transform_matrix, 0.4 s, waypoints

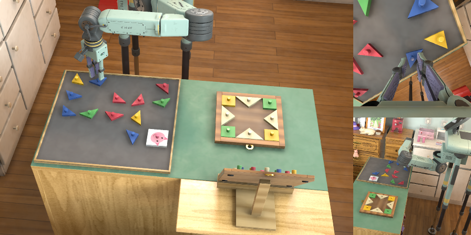R 510 -167 797, 0 0 -100, -59 -81 0, 24. Base. Camera 1782 208 2022, -66 -4 -75, -9 100 3
matrix: 0.808 -0.589 0.002 0.510 -0.589 -0.808 0.000 -0.167 0.002 -0.002 -1.000 0.797; gripper: 0.024
base: 0.000 0.000 0.000

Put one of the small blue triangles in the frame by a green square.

matrix: 0.808 -0.589 0.003 0.512 -0.589 -0.808 0.000 -0.167 0.002 -0.002 -1.000 0.778; gripper: 0.000
